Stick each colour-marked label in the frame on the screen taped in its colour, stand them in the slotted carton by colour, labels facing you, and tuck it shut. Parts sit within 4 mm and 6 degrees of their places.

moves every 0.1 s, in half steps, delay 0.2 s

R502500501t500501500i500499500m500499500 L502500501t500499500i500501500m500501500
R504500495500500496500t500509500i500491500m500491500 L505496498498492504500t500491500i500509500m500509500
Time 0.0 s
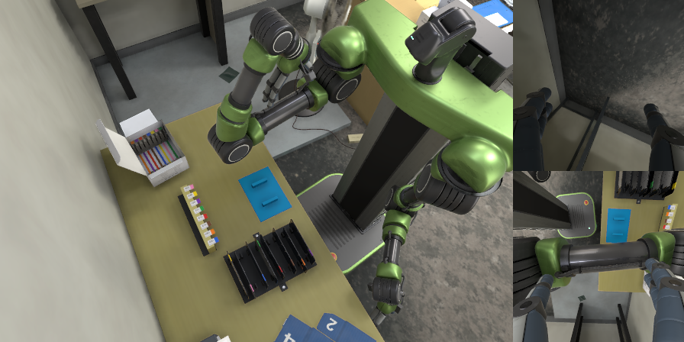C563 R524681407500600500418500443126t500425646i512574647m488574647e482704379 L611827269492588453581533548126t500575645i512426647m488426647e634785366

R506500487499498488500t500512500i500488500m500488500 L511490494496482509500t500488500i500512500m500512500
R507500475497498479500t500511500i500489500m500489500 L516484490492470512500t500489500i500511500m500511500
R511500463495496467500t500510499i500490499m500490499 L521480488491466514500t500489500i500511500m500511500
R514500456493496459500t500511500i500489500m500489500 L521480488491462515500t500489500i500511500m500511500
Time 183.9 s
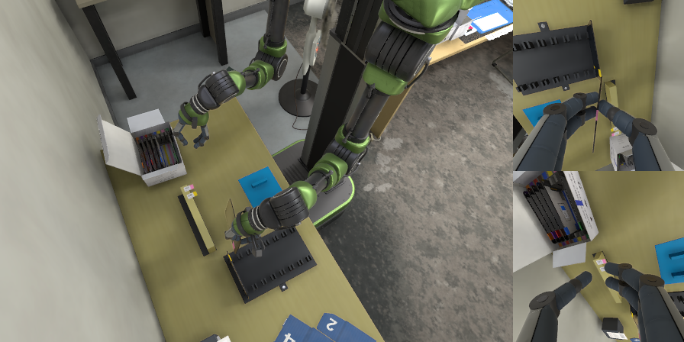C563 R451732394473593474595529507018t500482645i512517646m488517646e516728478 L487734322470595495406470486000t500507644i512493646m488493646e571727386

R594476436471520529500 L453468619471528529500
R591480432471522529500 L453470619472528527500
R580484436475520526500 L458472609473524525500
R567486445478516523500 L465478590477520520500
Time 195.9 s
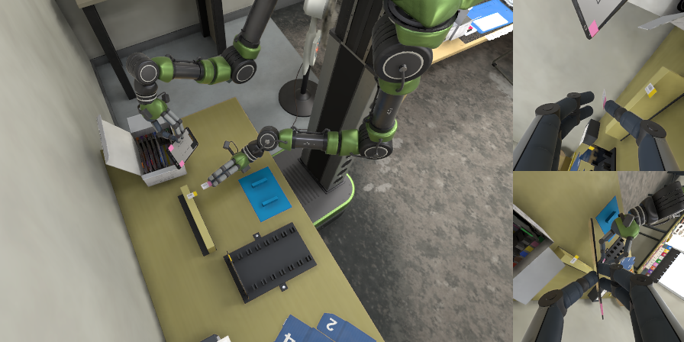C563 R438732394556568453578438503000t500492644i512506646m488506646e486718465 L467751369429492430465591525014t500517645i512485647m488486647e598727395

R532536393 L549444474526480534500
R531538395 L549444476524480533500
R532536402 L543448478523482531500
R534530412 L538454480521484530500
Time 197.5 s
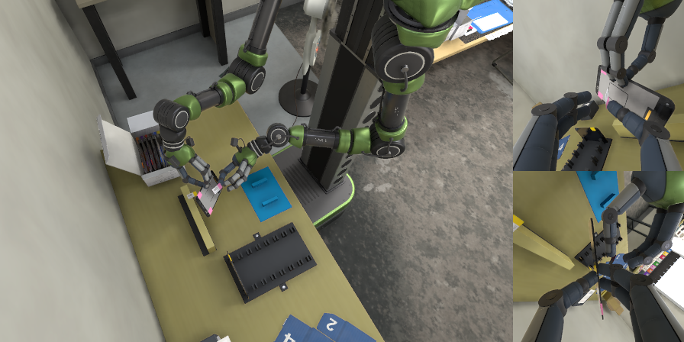C563 R461734360557567453580443517000t500492644i512506646m488506646e493717453 L476738361446495416433563540022t500521645i512482647m488482647e605725395

R518486499476464518500 L500498500506510496500t500499500
R515488500474462519500 L501496498506510496500
R513490500475464517500 L501496498506510496500
R511492501476466518500 L501498498506508496500
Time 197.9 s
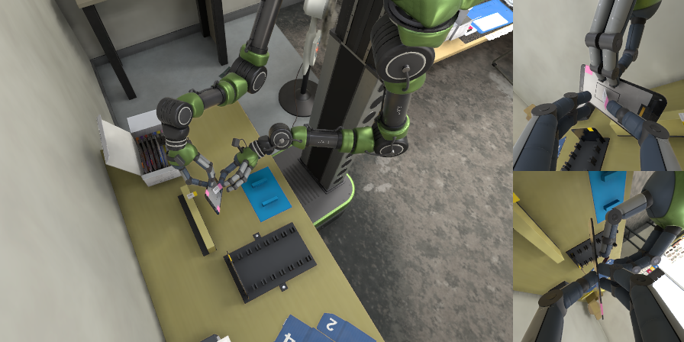C563 R464732359560567456580453537000t500492644i512506646m488506646e494718454 L476738361442498419436563545021t500520645i512482647m488482647e606725396

R506494501481474513500 L502498501504506495500
hold
R502496501494492504500 L501498503501502498500t500499501
hold
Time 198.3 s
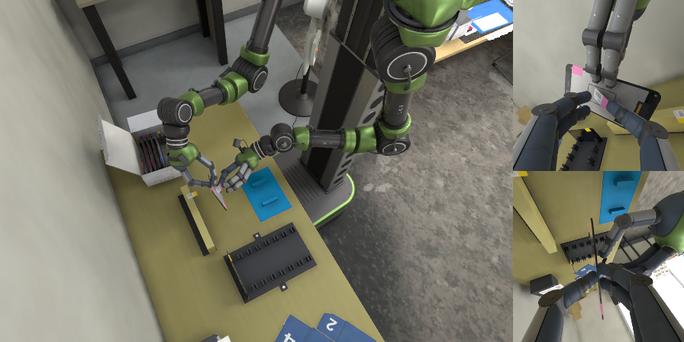C563 R466731359561567459575466557000t500492644i512506646m488506646e495718456 L476737360438503422440563549021t500520645i512482647m488482647e608724397

hold
R501498503500500500500
hold
Lt500500499
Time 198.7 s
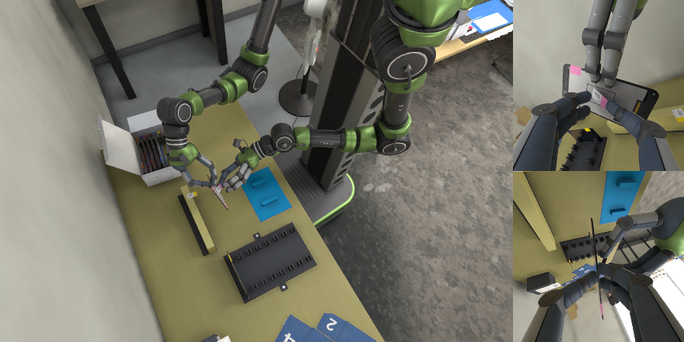C563 R466731359561567459575467558000t500492644i512506646m488506646e495718456 L476737360438503422441563550020t500519646i512482647m488482647e608724397

Lt500501499
L500498504
hold
hold
hold
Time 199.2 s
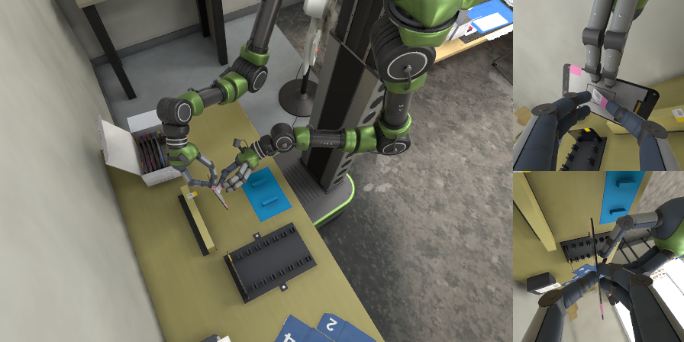C563 R466731359561567459575467558000t500492644i512506646m488506646e495718456 L476737360438503422441563550021t500520645i512482647m488482647e608724397

hold
R502498505496490498500 L502498501500502500500
R501498507494480499500 L502498501503504499500
R503498508488474501500 L502498501503506497500
R506496507486472507500 L502498501503506497500
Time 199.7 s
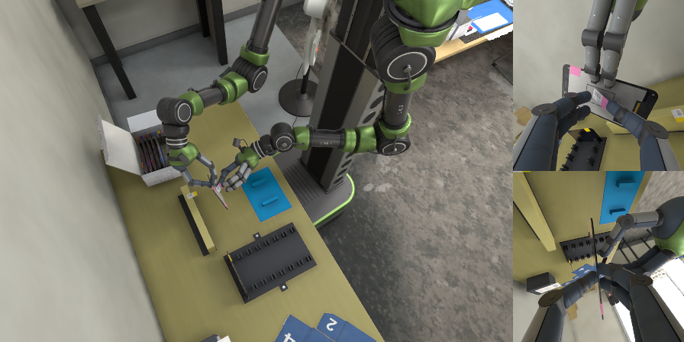C563 R466731360563567460573467560000t500492644i512506646m488506646e494718456 L476737361437503422441563550021t500520645i512482647m488482647e608724397

R510496507485472508500 L502498501503506497500
R510496507484474510500 L502498501503506497500
R508496506485478508500 L502498501503506497500
R506496505488482508500
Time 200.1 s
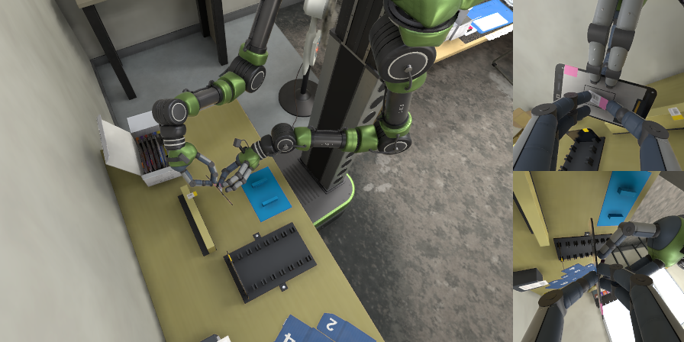C563 R467731361566566465564474573000t500492644i512506646m488506646e493718456 L476737360435506424444563553021t500520645i512482647m488482647e609724398

R505496504493488506500 L500498500503504499500
R504498502497492503500 Lt500503500i500497500m500497500
R504498502
R504496500 L502500501t500503500i500497500
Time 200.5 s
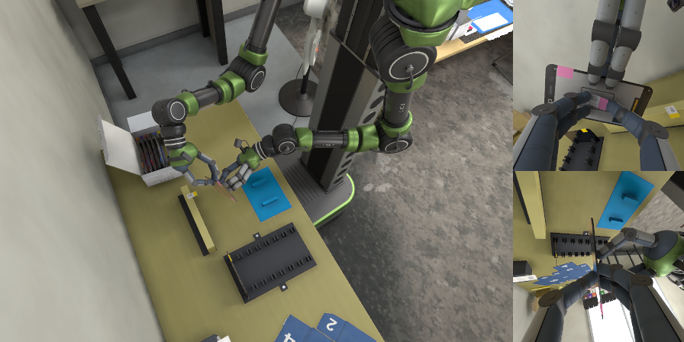C563 R467730361567567468557482580000t500492644i512506646m488506646e493718456 L476737360433508426446563556021t500520645i512482646m488482647e609724399

Lt500501500i500497500
hold
Lt500499500
Li500498501
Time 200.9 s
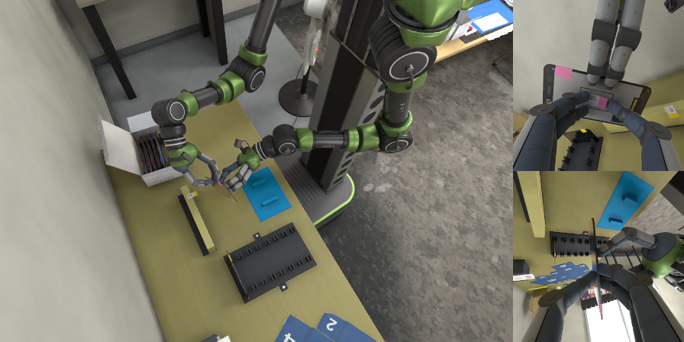C563 R468730361567567468556482581000t500492644i512506646m488506646e493718456 L476737360433508427446563556027t500523645i512479646m488479647e609724399

hold
hold
R504488502497496501500
R504480500495494502500
